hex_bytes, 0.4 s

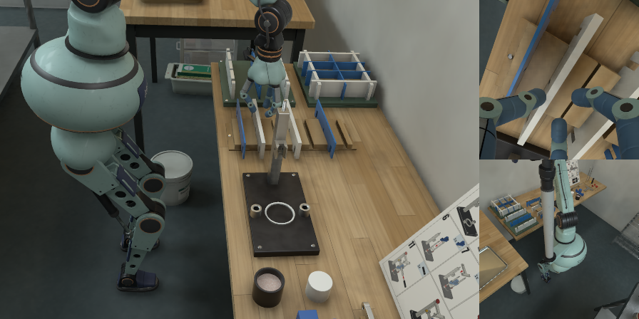R 109 682 1039, 0 100 -1, 100 0 9, 32, tips 0 -24 146, 20 12 147, -20 12 146. Base. Camera 1556, 4 64 77, 100 -7 0

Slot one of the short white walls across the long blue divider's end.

7E07F48177F58137FEC6E800800800800800800800800800800800800
